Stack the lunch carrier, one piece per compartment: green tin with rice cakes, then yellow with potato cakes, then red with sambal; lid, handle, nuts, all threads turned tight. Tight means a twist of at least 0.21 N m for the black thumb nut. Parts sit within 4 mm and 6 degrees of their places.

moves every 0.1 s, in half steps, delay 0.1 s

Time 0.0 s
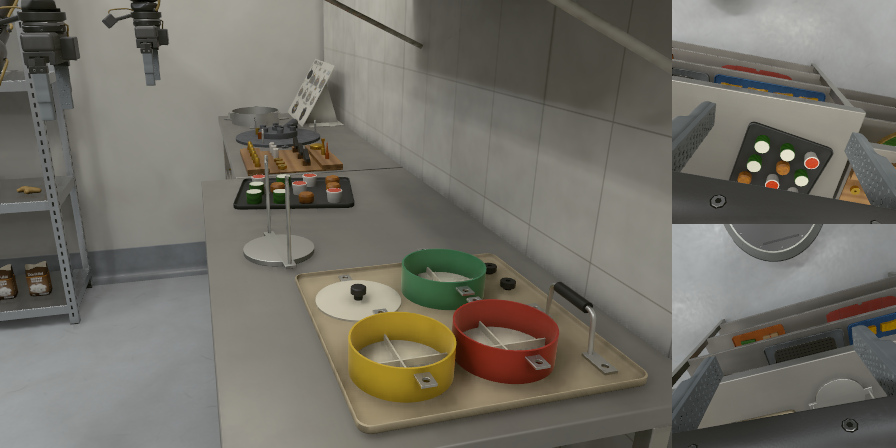C521 R385543492500600500481500598110e399465429 L390543607500600499481501598110e327465609

hold
B501500496
B503500487
B505500473
R503500496 L505500497 B508500458
B511499446
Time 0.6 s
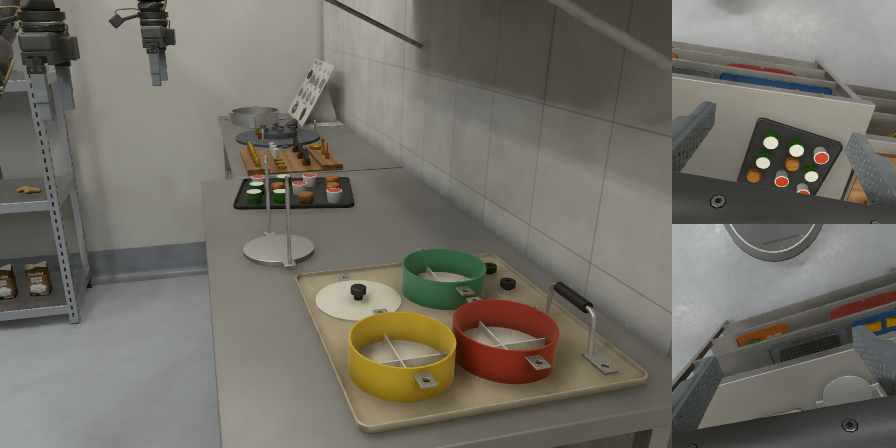C521 R387543488500600500486500599110e399465426 L398543604500600499485501599110e332465608

B513499436
L503500496 B514499429
R501500497 B515499425
L499498498 B516499421
B516499420
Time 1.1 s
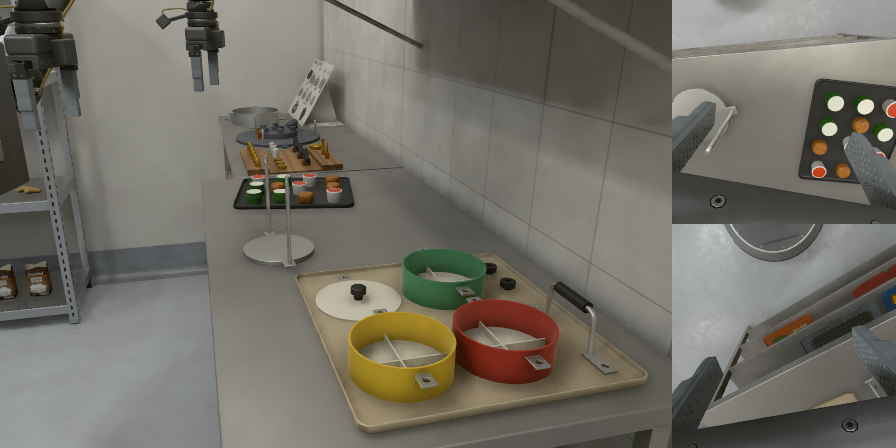C521 R394543469500600500510500599110e390465407 L433543578500600499510501600110e368465599

B516499423
B515499429
B513499436
L496500502 B511499445
B509500458
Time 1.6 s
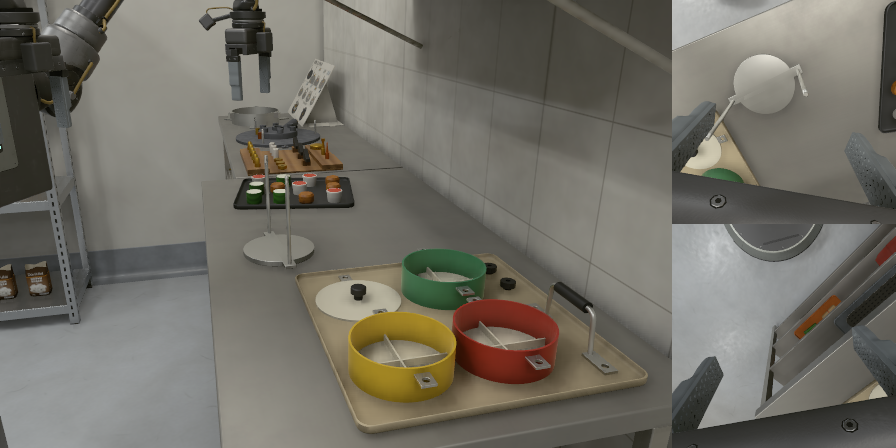C521 R396543447500600500535500594110e376465388 L461543543499600500535500594110e405465579

B506500471
R499500503 L497500504 B503500485
R500500504 L496500506 B502500498
B504500511
B509500523
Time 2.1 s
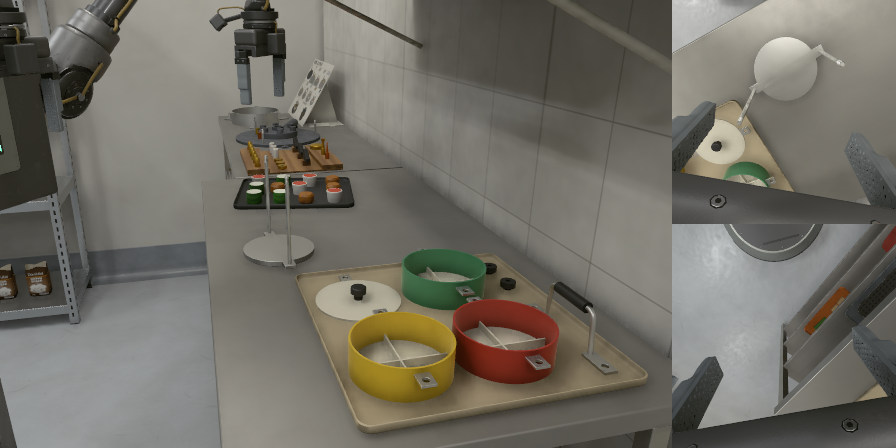C521 R396543441500600500542500591110e370466382 L467543532500600500541500591110e416465571

R501500502 L502500504 B514500535
B518501546
B522501556
R502500504 B525501563
L497500504 B528502569
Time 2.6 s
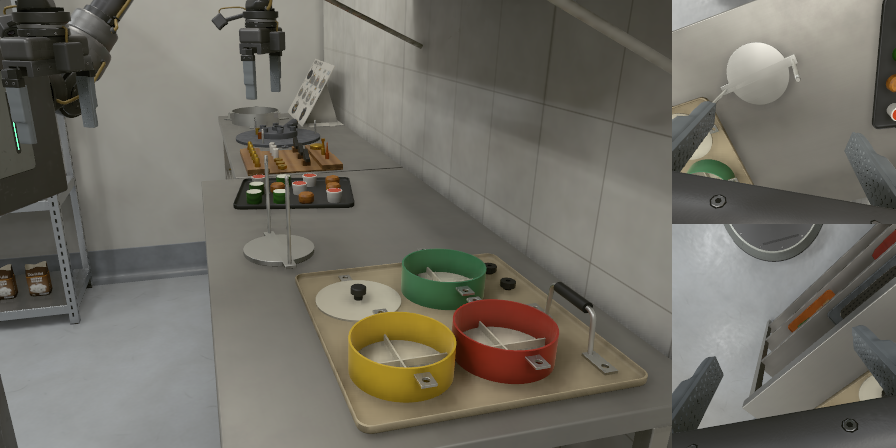C521 R408543449500600500527500596110e389465387 L465543551500600500527500596110e410465579

B530502576
B532502580
B533502581
B533503584
B532503582
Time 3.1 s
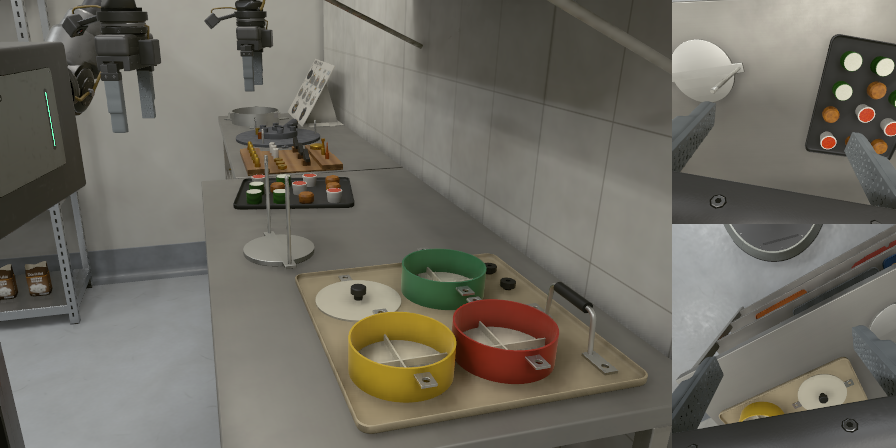C521 R429543469500600500500500600110e427465403 L455543582500600499500501600110e394465594

B532502579
B530502572
B528502569
B525502562
B521501552
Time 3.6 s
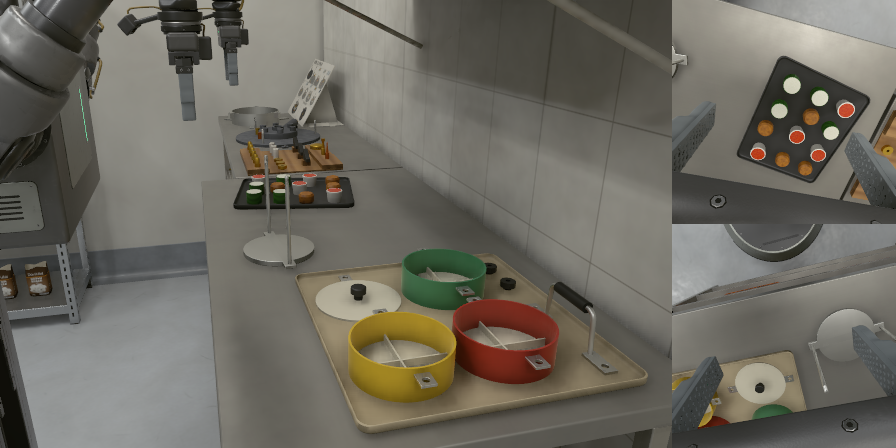C521 R442543493500600500473500596110e459465429 L437543609500600499473501596110e375465604

B517501542
L499498498 B513501532
L500498496 B509501521
B503501509
R500500496 L503498496
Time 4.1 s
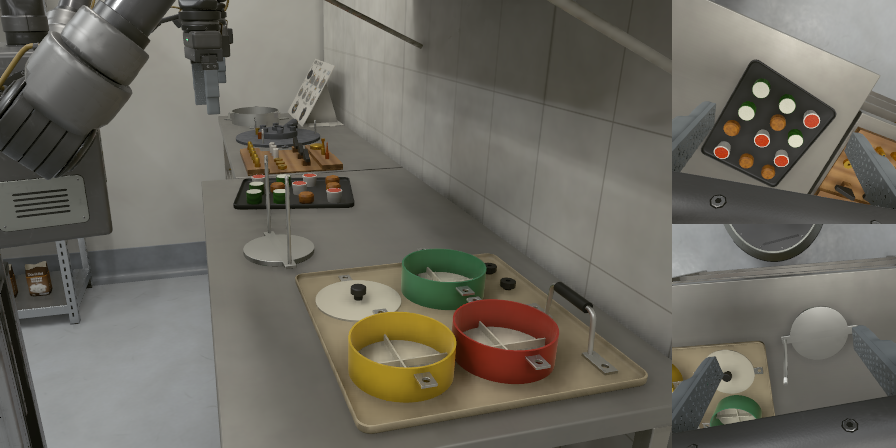C521 R446543505500600500461500592110e472465446 L427543619500600499461501592110e364465607

hold
hold
hold
hold
hold
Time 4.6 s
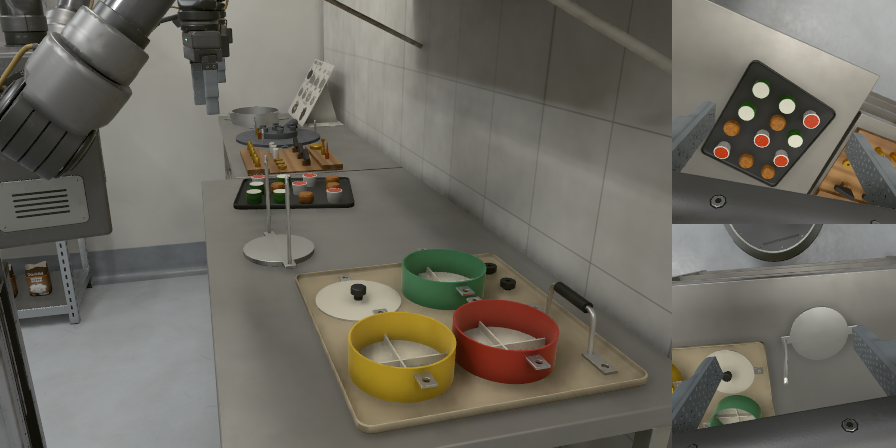C521 R446543504500600500461500592110e472466446 L427543619500600499461501592110e364465607

L499500498
hold
hold
hold
R506482499500506500500e484484486 B500500500
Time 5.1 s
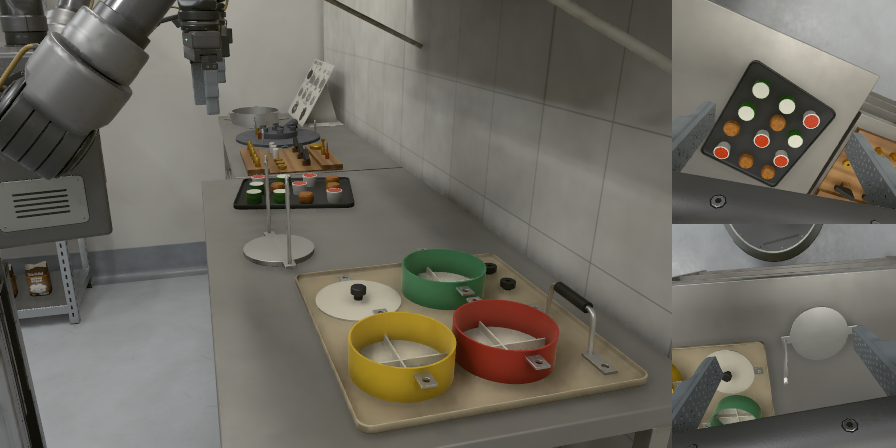C521 R446543504500600500461500592110e472466446 L427543619500600499461501592110e364465607

R516468496500514500460e475472472
R540486491499536503460e497490472
R561522487500556504460
R579546487498568505460
R583550487500568504460
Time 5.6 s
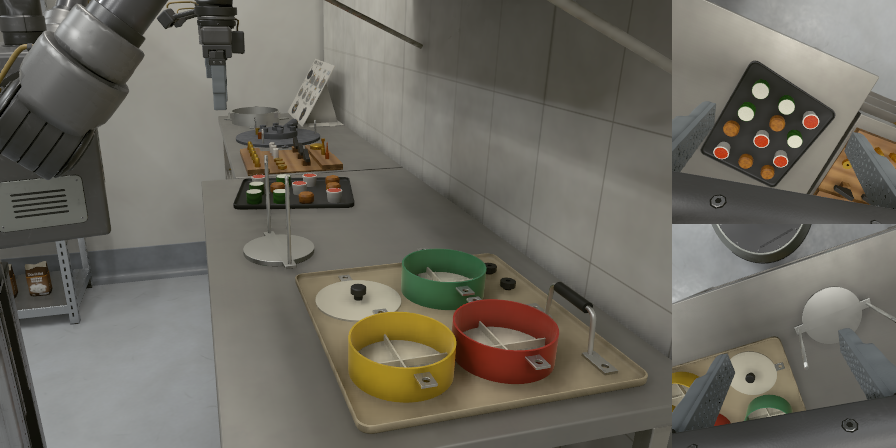C521 R454543503498600500490500599082e472464441 L426543619500600499461501592110e364465607

R581548488500568504460
R576546486502568504460e546542472
R575546484502570504461e531528469
R576546486504568503500e528528468
R577548488504568503500e533536472
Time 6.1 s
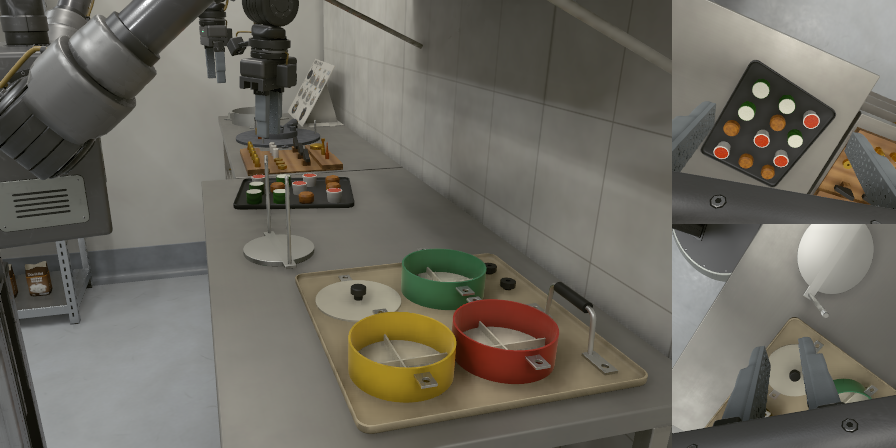C521 R475555499494600503549500587019e484475435 L427543619500600499461501592110e364465607

R580548489504568504500e537546472
R580546489504568503500
R579548487504568503500
R579548487505568502500
R580546486504568500500
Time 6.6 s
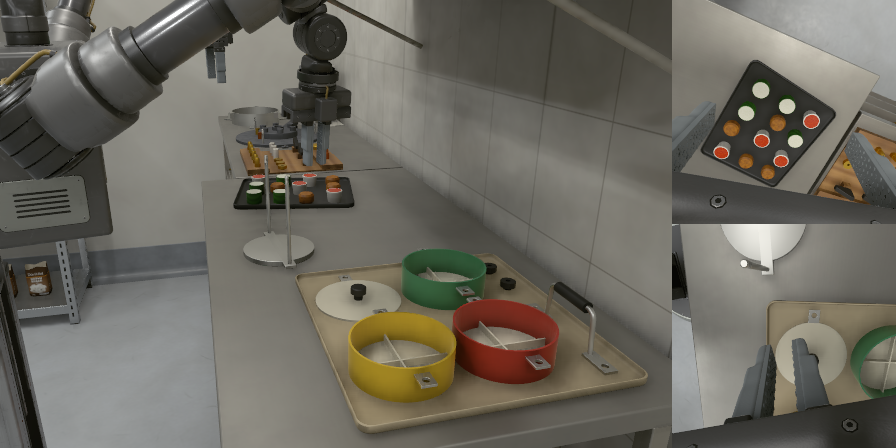C521 R495568496494599510590501543016e493486429 L427543619500600499461501592110e364465607

R580546489504568500500
R580546489506568499500
R580548489505568497500
R582548485505568497500
R580546486505568497500e514534497
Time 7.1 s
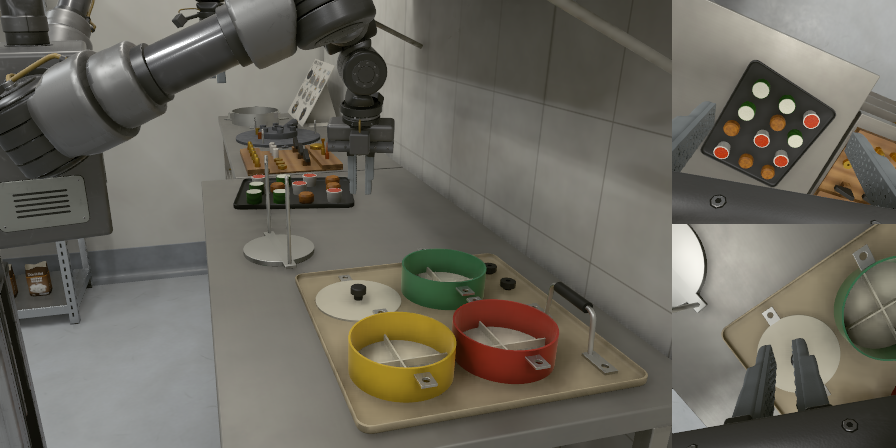C521 R516580493502599515599500483016e500498424 L427543619500600499461501592110e364465607

R582546485505568497500
R581546488504568496500
R580548486504568496500
R580546486504568496500
R582546485504568496500
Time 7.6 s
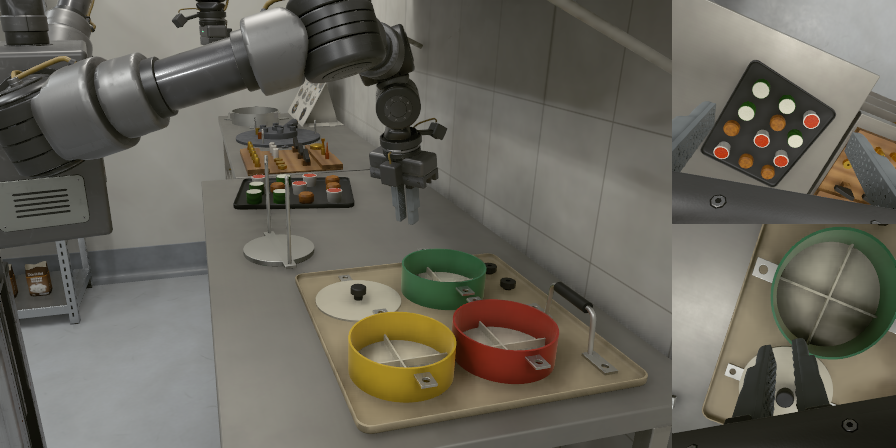C521 R537592490514598514571500430016e504508424 L427543619500600499461501592110e364465607

R578544485502564495500
R570540487502558495500
R554530491500546496500
R535520494501530497500
R517508498501514497500
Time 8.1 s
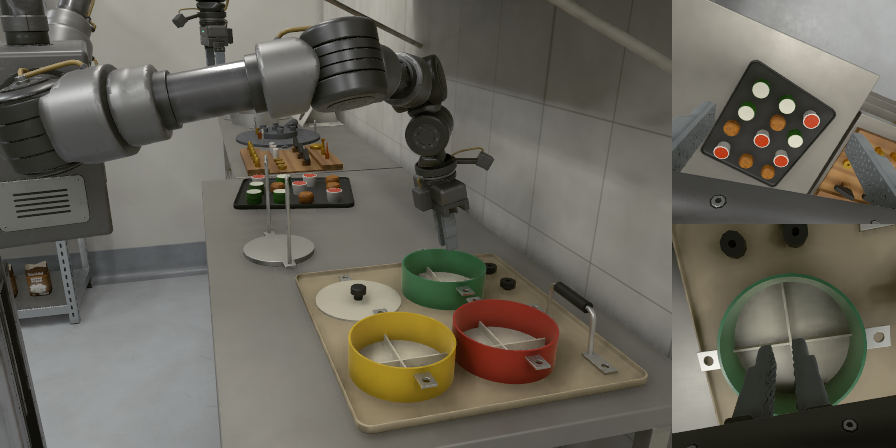C521 R555602486522597507529500404016e506519432 L427543619500600499461501592110e364465607

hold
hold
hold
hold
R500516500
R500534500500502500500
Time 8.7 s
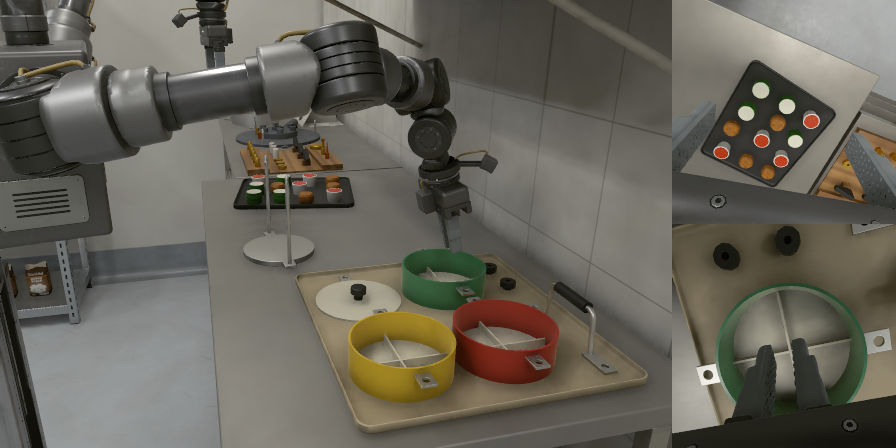C521 R556603486523597506525500403016e506520433 L427543619500600499461501592110e364465607

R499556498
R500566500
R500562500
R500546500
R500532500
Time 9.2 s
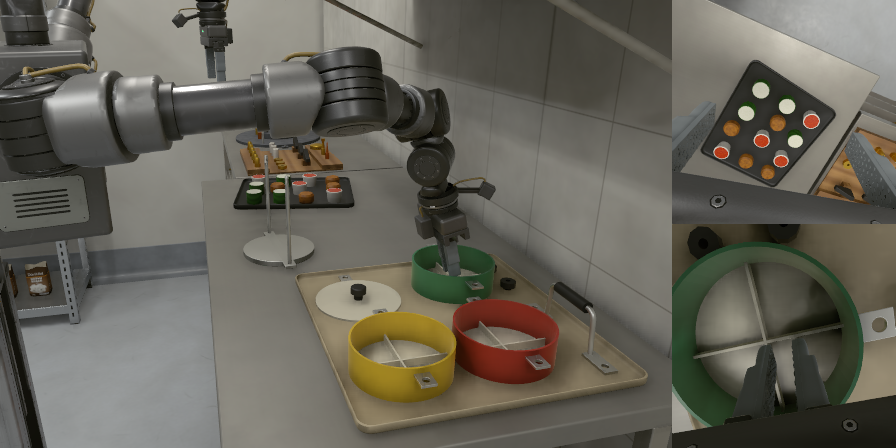C521 R556616486523597506524500403016e507528434 L427543619500600499461501592110e364465607

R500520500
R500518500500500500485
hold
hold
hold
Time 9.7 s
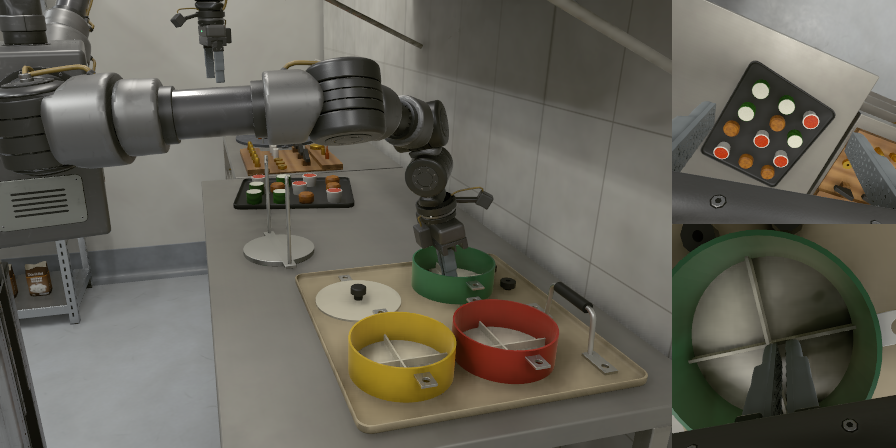C521 R556619487524597507525501403000e507531435 L426543619500600499461501592110e364465607

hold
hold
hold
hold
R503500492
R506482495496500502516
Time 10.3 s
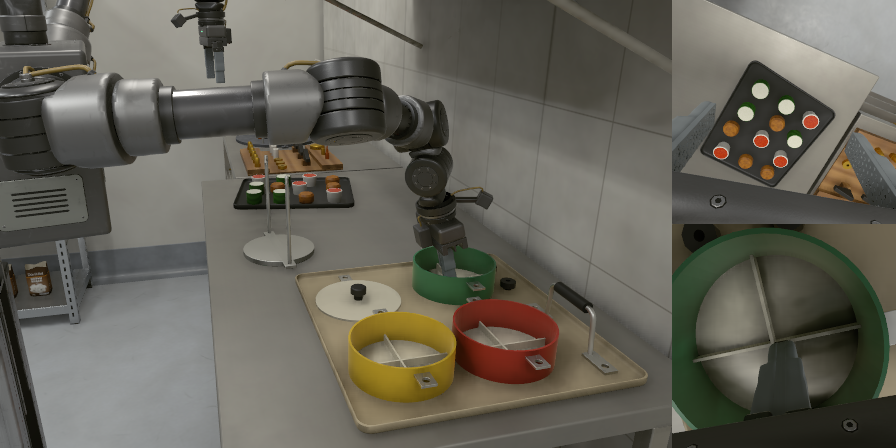C521 R556619487524597507525501403000e507531434 L426543619500600499461501592110e364465607

R518462504
R527450518497500499500
R525458519497500499500
R519474515
R513488507498500501500
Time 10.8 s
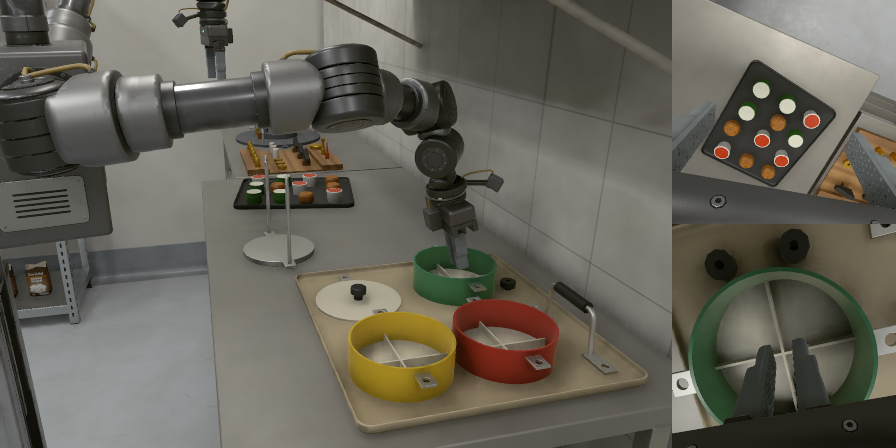C521 R560611489523597505525499403016e506527440 L427543619500600500461500592110e364465607

hold
hold
hold
hold
hold
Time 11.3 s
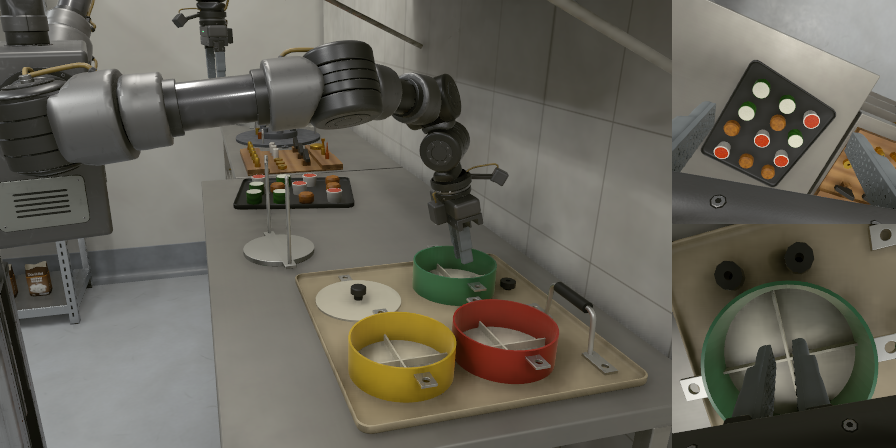C521 R562609490523597505525499403016e505526443 L427543619500600500461501592110e364465607

R499520498502498499500
R501538497
R500550496
R500546500
R498540501
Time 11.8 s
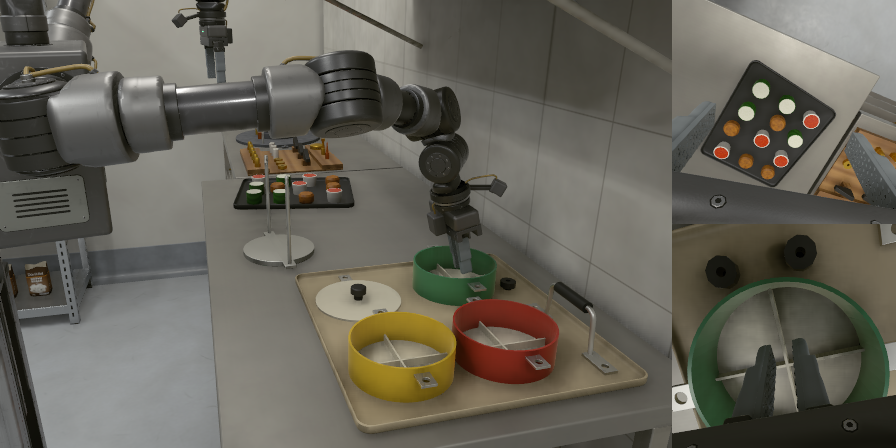C521 R562616489523597506525499403016e506530443 L427543619500600499461501592110e364465607

R498528501
R500514500
hold
hold
R501504497500500500484
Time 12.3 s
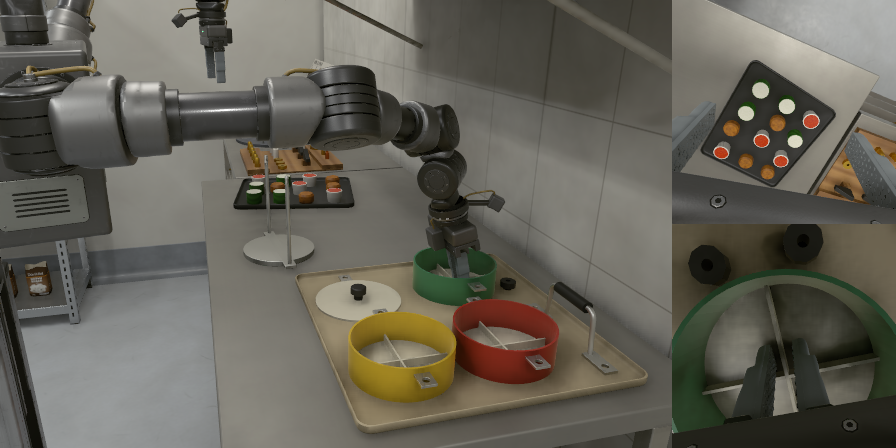C521 R561621490523597506526499403016e506534443 L427543619500600499461501592110e364465607

hold
hold
R500504500
hold
hold
R500478500
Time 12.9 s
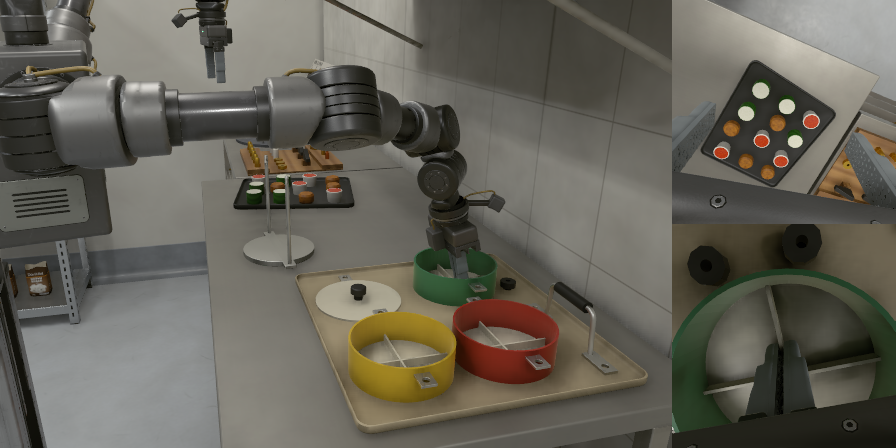C521 R562621489523597506526500403003e506534443 L427543619500600499461501592110e364465607

R500450500
R499412503e496436493
R491390505
R474382511
R454392519500498500500
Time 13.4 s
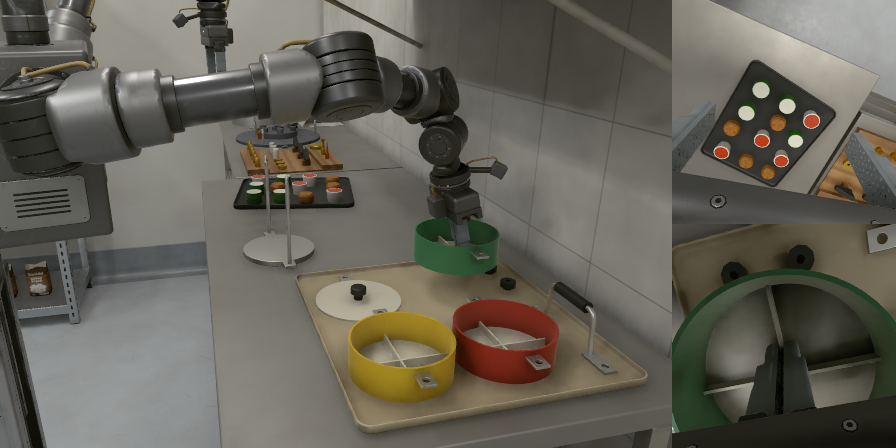C521 R561603490524597506525500403002e505523441 L427543619500600499461501592110e364465607

R432414530e486430489
R416432538498498501500e481432498
R401450543498496501500e479436506
R396460546e478442509
R393466545501498502500e478450518
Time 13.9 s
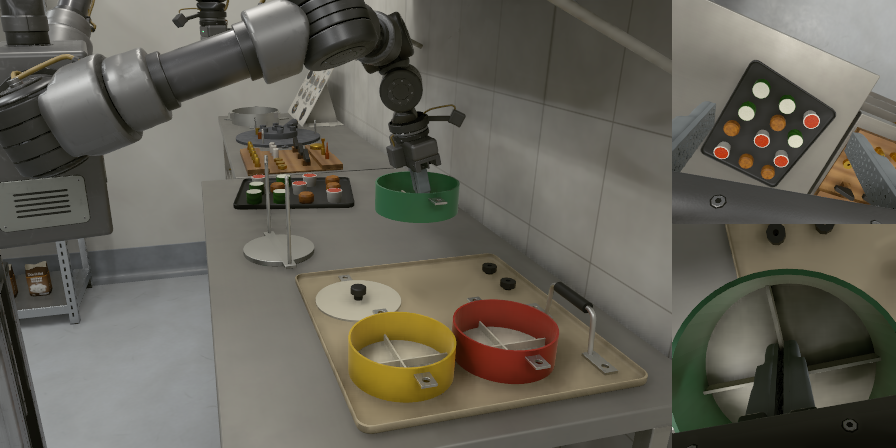C521 R541585499524597506528499404002e501506440 L427543619500600499461501592110e364465607

R392466548501498502500e471446528
R394466547e470450533
R392464548499496503500e468454539
R392464548499496503500e459450543
R392464548e455448548
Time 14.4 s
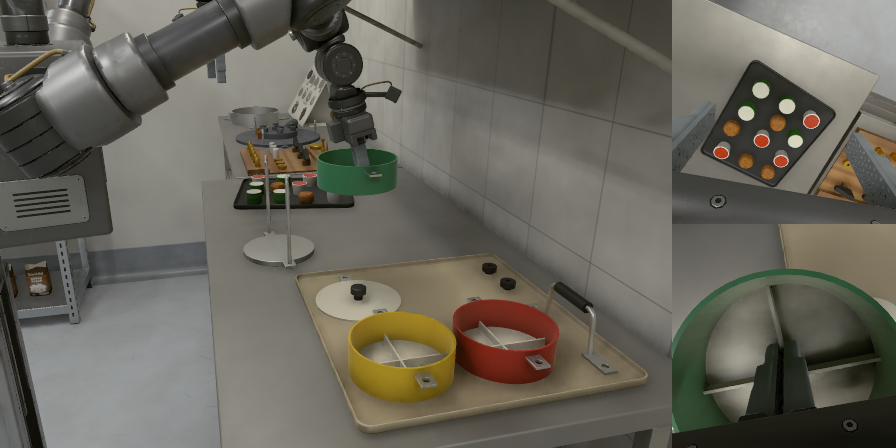C521 R512575511523597506530499405002e492490448 L427543619500600499461501592110e364465607

R392464548500498500500e455456548
R394466547500496500500e459466548
R394466547e454468550
R394470547e439456551
R396488546501498502500e439466556
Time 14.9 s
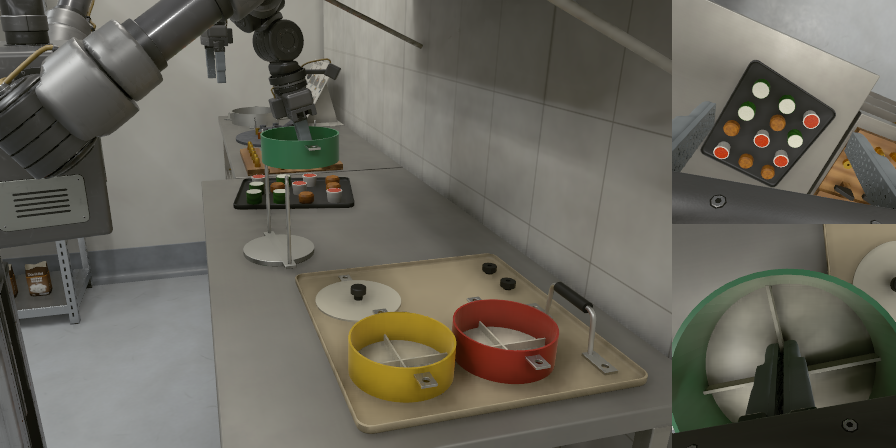C521 R487568522523597507532499405002e483482459 L427543619500600499461500592110e364465607

R403514542500496500500
R428552530
R459578516
R486574507
R496552502
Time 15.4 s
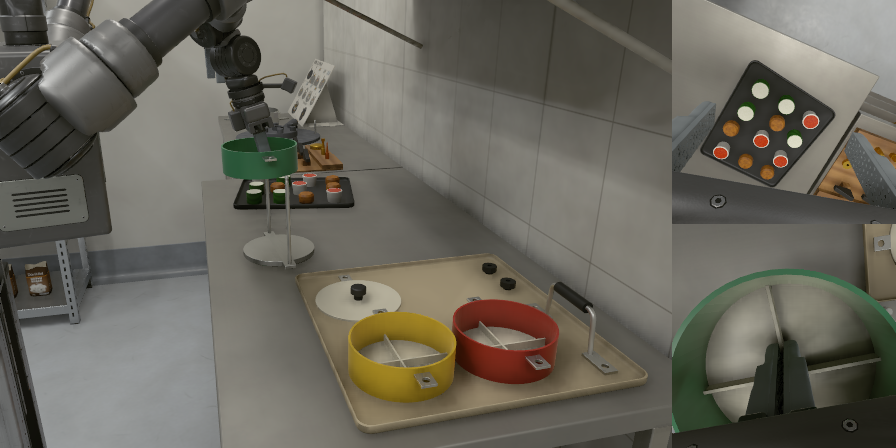C521 R469578530524597507533499406002e474483473 L427543619500600499461501592110e364465607

R499524498
hold
hold
hold
hold
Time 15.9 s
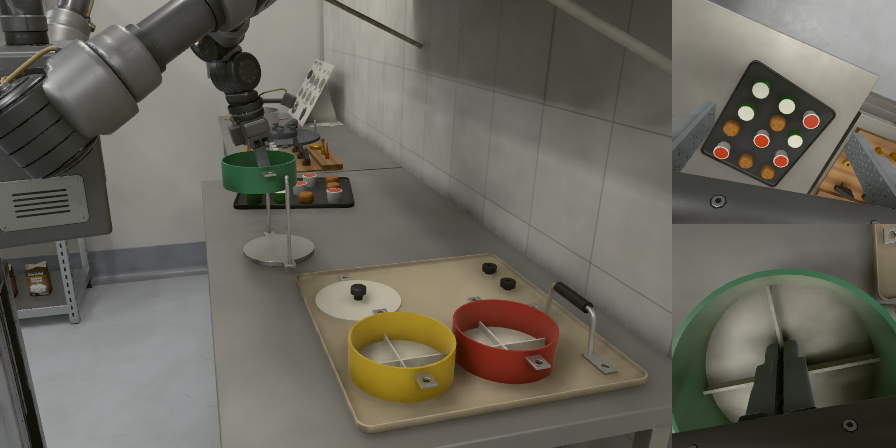C521 R468583530523597507534499406002e476487476 L427543619500600499461501592110e364465607

hold
R516498505
R531500513501500502500
R539502516
R536502513
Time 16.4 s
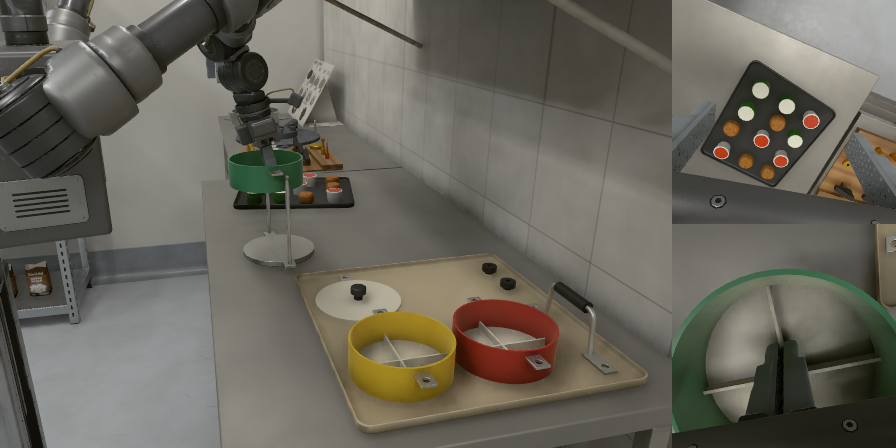C521 R472583532522597508533500406002e476488475 L427543619500600499461501592110e364465607

R521500507
R506498504
hold
hold
hold
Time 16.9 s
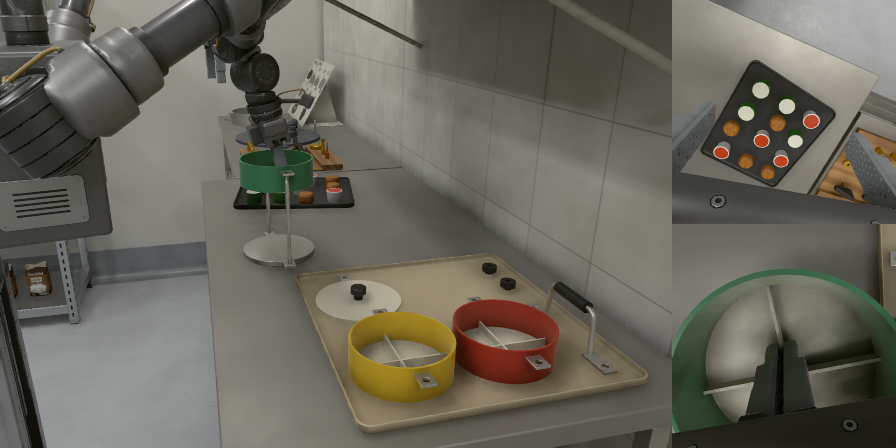C521 R476583534522597508533500406002e478489475 L427543619500600499461501592110e364465607

R499500498
R497504499
R497506499
R497508499
R499510498
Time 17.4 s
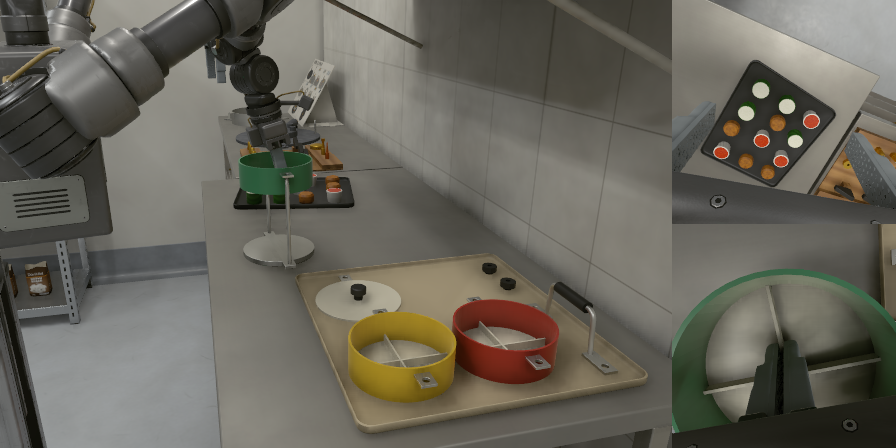C521 R476584534522597508533500406002e478490476 L427543619500600499461501592110e364465607

R500510500e497502504
R500510500
R499508498
R499508498
R499510498
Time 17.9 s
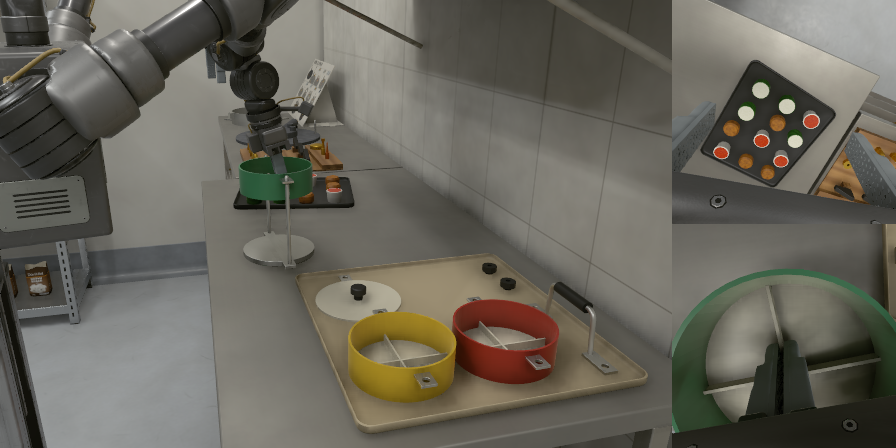C521 R476587534523597508534500406002e478491476 L427543619500600499461501592110e364465607

R500508500
hold
hold
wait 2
R499518498
R499542498
